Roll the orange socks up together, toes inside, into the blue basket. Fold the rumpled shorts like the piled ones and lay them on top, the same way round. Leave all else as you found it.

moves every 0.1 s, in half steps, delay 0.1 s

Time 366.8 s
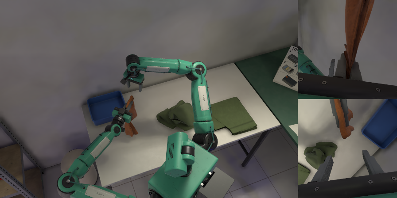C553 R476813505500600499409500541066e567785512 L467825488541498591409498541007e401814357

R537546550
R535550544
R532554541
R528558536
R526562533e526532515
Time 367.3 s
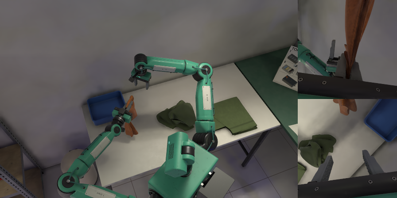C553 R485826518500600500409500541066e577795518 L467825488541499591409498541007e401814357

R522566529e524530513
R519568526e522532513
R515570521
R514568517
R509556511
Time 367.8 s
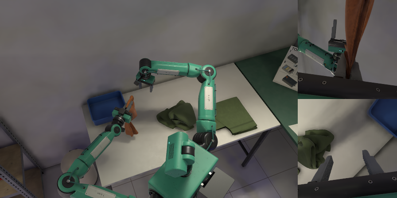C553 R491845526500600500409500541066e583803521 L467825488541499591409498541007e401814357

R507542505
R502520499
R500504497
R500498497
hold
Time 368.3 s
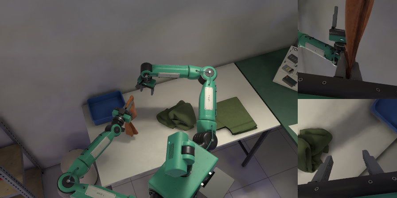C553 R492853527500600500409500541066e584806522 L467825488541499591409498541007e401814357

hold
hold
R499496496
hold
hold
R500498494
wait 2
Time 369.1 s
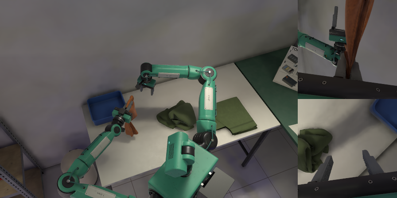C553 R491853527500600500409500541066e584806522 L467825488541499591409498541007e401814357

L500498497506502513500
L499500496511502525500
L499502496515502530500
L500502494516502531500
L500502494516502531500
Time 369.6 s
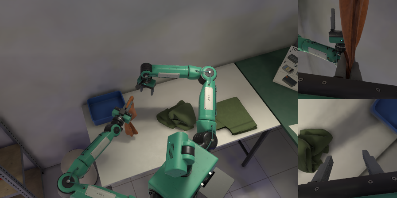C553 R491853527500600500409500541066e584806522 L467825488543499590411480541007e401815356

L500500494514502532500
L500502494513502531500
L500500494515502530500
L499500496516500531500
L499500496516500531500
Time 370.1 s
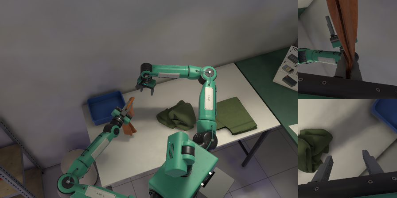C553 R492853527500600500409500541066e584806522 L467826487544499590420454539007e401816356

L502500496516502531500
L500502494516502531500
L499500496516502531500
L500500494513502531500e500500500
L500498494513502531500
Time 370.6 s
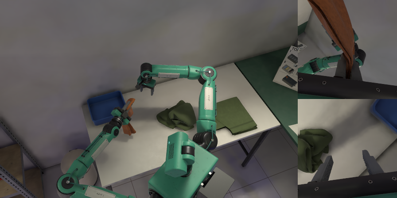C553 R491853527500600500409500541066e584806522 L466827487546499589440426530007e401815355

L502498496516502531500
L499498496516500531500
L500498494516500531500
L503496495516502531500
L502498496516502531500
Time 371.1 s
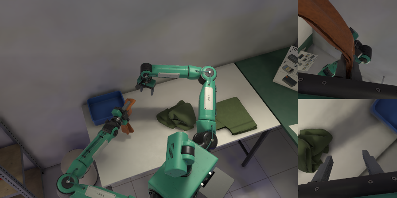C553 R491853527500600500409500541066e584806522 L466827487547501588463409520007e401813355

L499496496516502531500
L500496494517502530500
L502496493517502530500e500502500
L503494495517502530500
L503492495516502531500
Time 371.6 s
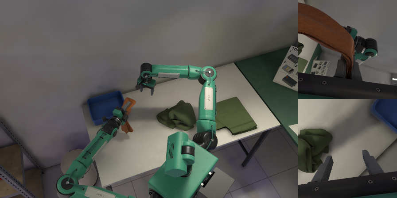C553 R491853527500600500409500541066e584806522 L466826486548500588490401506007e401813354

L503494495515502530500
L500494494517502530500e502492499
L502494496517502530500e503490500
L503494495517500530500e504486502
L503492495517500530500
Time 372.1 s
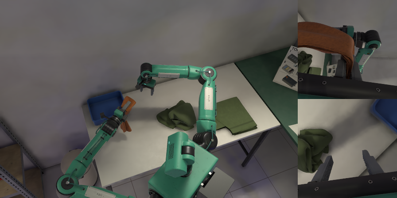C553 R491853527500600500409500541066e584806522 L465825486549501587517402492007e401812354

L500492494517502530500
L500492494517502530500
L500492494517502530500
L499492496517502530500
L499490496517502530500
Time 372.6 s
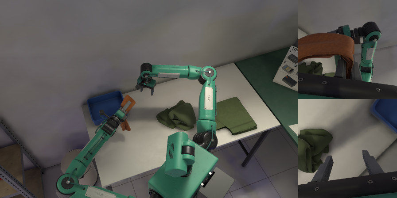C553 R491853527500600500409500541066e584806522 L465823486550501586542412477007e402809353

L499490496517502530500
L498492494517502530500
L498492494517502530500
L498490494517502530500
L499490496517502530500
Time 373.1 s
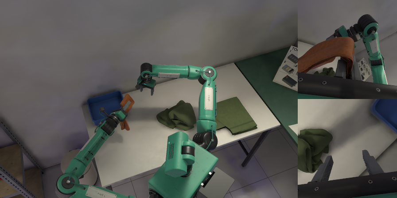C553 R491853527500600500409500541066e584806522 L464822485552502586562431464007e403805352

L499492496517502530500
L499492496517502530500
L498492494517504530500
L499492496517504530500
L500492494516502531500
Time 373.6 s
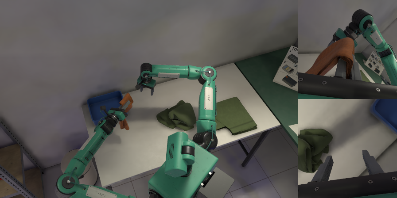C553 R491853527500600500409500541066e584806522 L463820485553503584577456453007e404802352

L499492496516502531500
L499492496517502530500
L499494496517502530500
L499494496517502530500
L499492496517504530500
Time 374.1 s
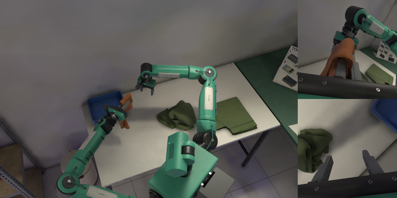C553 R491853527500600500409500541066e584806522 L463818484554505584584486447007e404801351

L499494496517504530500
L499494496517502530500
L499494496517502530500
L499496496516502531500
L499496496516504531500
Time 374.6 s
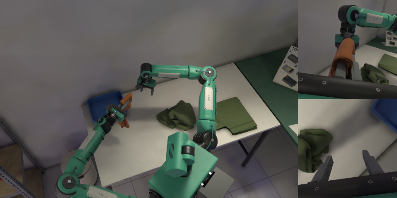C553 R491853527500600500409500541066e584806522 L463817484555507584582513445007e405800351

L500494497517504530500
L500494497517504530500
L499496496517502530500
L499496496516502531500
L500496497516504531500
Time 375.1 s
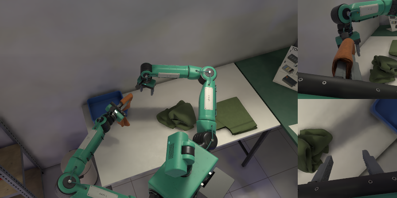C553 R491853527500600500409500541066e584806522 L462817484555510583572546448007e406798350

L500496497516504531500
L500498497517504530500
L500498497517504530500
L499496496517504530500
L502496496516504531500
